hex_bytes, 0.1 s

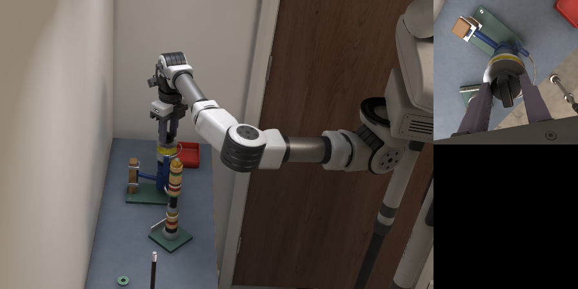R -40 965 1435, 0 100 -1, 60 0 80, 35. Camera 1189, 6 56 82, 99 -10 0

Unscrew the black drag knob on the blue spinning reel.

8058008007FF7FE591FFF
